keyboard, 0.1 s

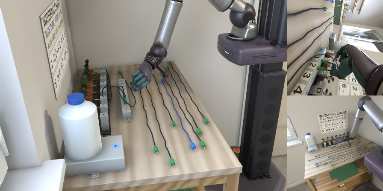R -80 539 1156, -81 51 -30, 28 -12 -95, 11, tips 18 28 107, 17 66 108, 7 43 74, -10 40 66, -21 39 60. Base. Camera 1493, -2 44 90, 100 5 0

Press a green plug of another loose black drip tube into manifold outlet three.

> d4 r2 s10 k2 e6 l3
